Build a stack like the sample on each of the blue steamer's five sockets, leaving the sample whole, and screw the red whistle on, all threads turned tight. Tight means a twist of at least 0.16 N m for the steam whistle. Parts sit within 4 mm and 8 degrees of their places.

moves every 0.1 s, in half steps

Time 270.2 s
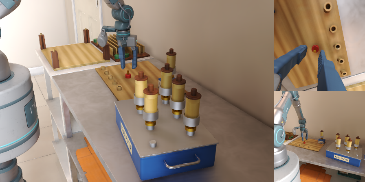C525 R485630587500600500403500525038e431496547

R496544498
R501550498
R502538496
R503518497
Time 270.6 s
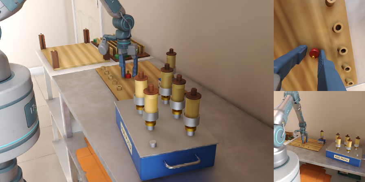C525 R485639586500600500403500525038e435502549

R501504498
hold
hold
R499498497500500500462
hold
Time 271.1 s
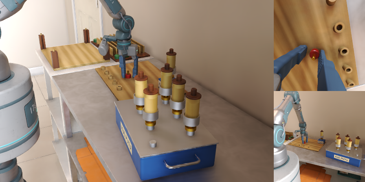C525 R485640586500600500403500525036e435503549

hold
hold
R496488498
R496472498
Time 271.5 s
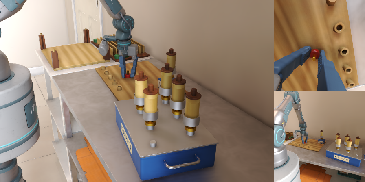C525 R485640586500600500403500525026e435502549

R487456490500492500500
R472448479500478500500
R458448471500460500500
R449454467500444500500
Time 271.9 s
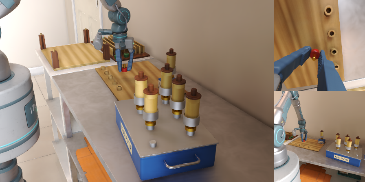C525 R480630583500600500400500508026e429493545

R446458464498434499500
R446460464497430501500
R446460464497428501500
R446460464499428502500
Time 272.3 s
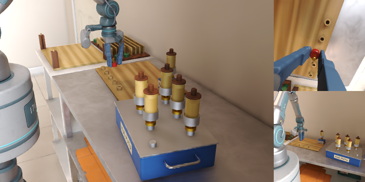C525 R469622575501600500410501457026e421482539

R444458463499430502500
R444458463498430499500
R446460464498430499500
R446460464497430501500
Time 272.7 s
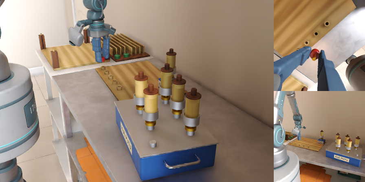C525 R457613568501600500445501417026e410473532

R446460464499428502500
R446460464500428500500
R446460464498430499500
R445460466498430499500
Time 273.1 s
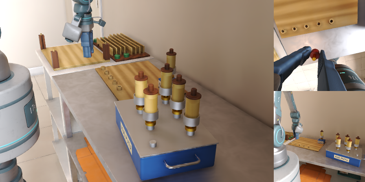C525 R447606561501600501489501401026e398465523

R451466468499436502500
R458474471499446502500
R466488477499460502500
R477500483500478500500
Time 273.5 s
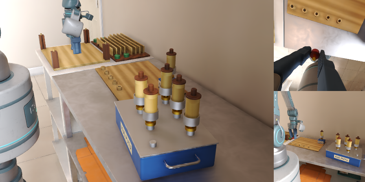C525 R436600554500600500536500407026e389461516

R487504490500492500500
hold
hold
hold
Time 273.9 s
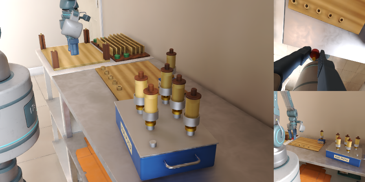C525 R435600553500600500540500408026e389461516

B501499500
B502494500
B504487500
R498498495 B507481500
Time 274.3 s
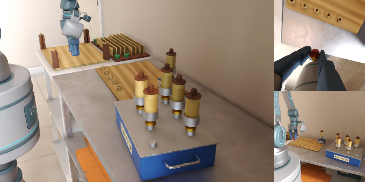C525 R436600550500600500540500408026e390461513

B510474500
B512468500
B514462500
B516457500
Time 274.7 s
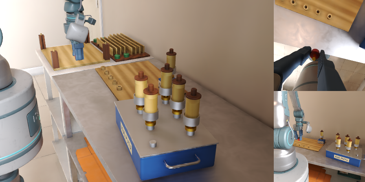C525 R443601536500600500540500408026e396461501

B518452500
B519447500
B521443500
B522440500
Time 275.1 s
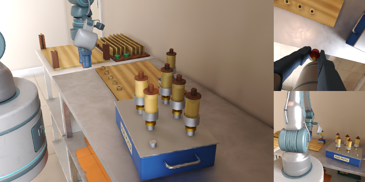C525 R454600513500600500540500408026e407461479

B523437500
B524435500
B525433500
B525432500
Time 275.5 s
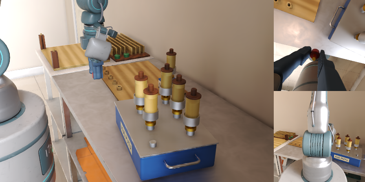C525 R468601486500600500540500408026e420461452

B525432500
B525433500
B525434500
B524435500
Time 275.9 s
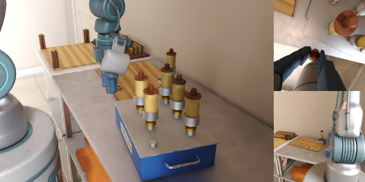C525 R481600458500600500540500408026e434461424

B523437500
B522441500
B521445500
B519448500
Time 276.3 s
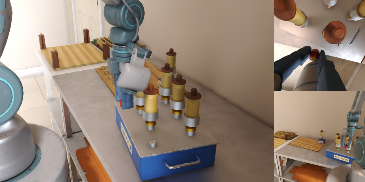C525 R493600433500600500540500408026e446461399

B517453500
B515458500
B514464500
B512470500
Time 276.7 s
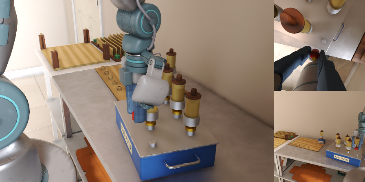C525 R502600416500600500540500408026e455461381

B509476500
B506483500
B504489500
hold
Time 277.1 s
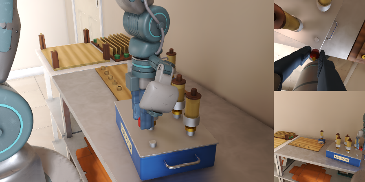C525 R505600410500600500540500408026e459461373

hold
hold
hold
hold
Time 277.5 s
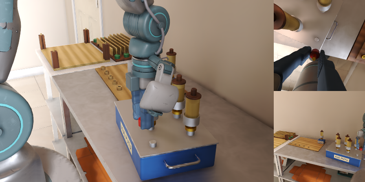C525 R505600410500600500540500408026e459461373

R501512503
R505528509
R511546516
R512556518
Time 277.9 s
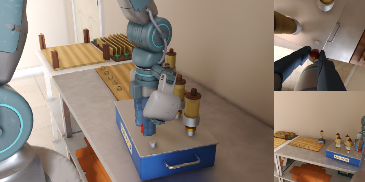C525 R506608413499600500540500408026e465463378

R509548515
R503528508
R500510500
R499500497501500498500
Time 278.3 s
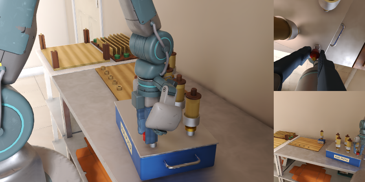C525 R508614415500600500540500408026e471467384

hold
hold
hold
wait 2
R510502502
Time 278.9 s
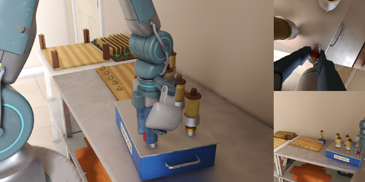C525 R508614415500600500540500408026e471467384

R519506506497500501500
R515510504
R506512501
R501512498
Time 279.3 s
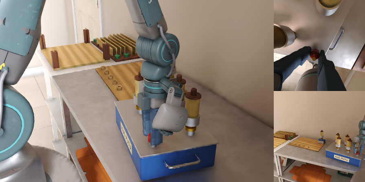C525 R511617416499600499540499408026e475469387

R499510497
hold
hold
R493502497500546500500
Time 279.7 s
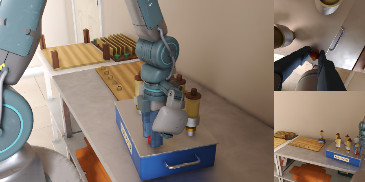C525 R511618416499600499540499408026e476470387

R488500497502594501500
R487500499502612501500
R487500501502612501500
R489500504502612501500
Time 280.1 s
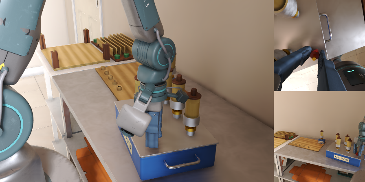C525 R509618416499600499475499403026e475470387

R491500507502612501500
R492500509502612501500
R493498510503612499500
R497498512503612499500
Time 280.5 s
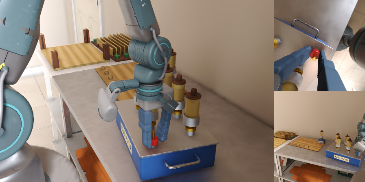C525 R506618418499600499407499464026e474470388

R500498511504612500500
R503498512504612500500
R504498511503606499500
R505498504503566499500
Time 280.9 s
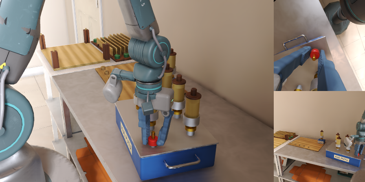C525 R506619420499600500411499545026e474470389

R502498501503522499500
hold
hold
R498498499500500500500
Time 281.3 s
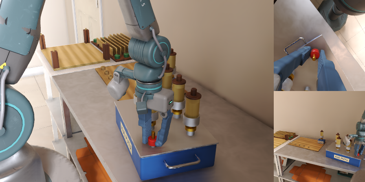C525 R507619421499600500416499554026e474470389

hold
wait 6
R498498499500500500515
hold
hold
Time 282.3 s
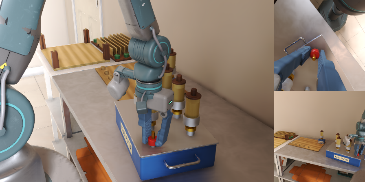C525 R506618421499600500416499554032e473470390

hold
hold
R494496493501470498500
R487498490501424498500
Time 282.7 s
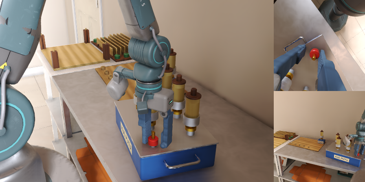C525 R506619420500600500411500546041e473470389

R487498486499396497500
R494498482498388499500
R501498483498388499500
R505498483500388500500
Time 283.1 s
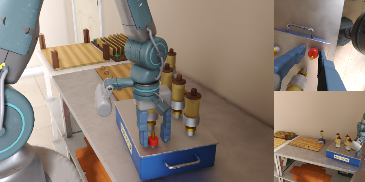C525 R505619418500600500403500477041e473469388

R507498483500388500500
R511498485498388499500
R514498488499388497500
R514498493499390497500
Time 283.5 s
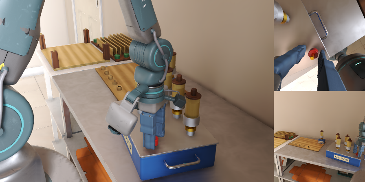C525 R508619415500600500463500407041e474469387

R513496499499390497500
R513496506498388499460
R508498506498418499500
R501498503500464500500
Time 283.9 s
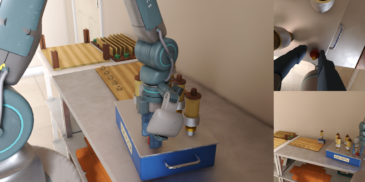C525 R510619416500600499537500407031e476470387

hold
hold
hold
R494498499503548499500
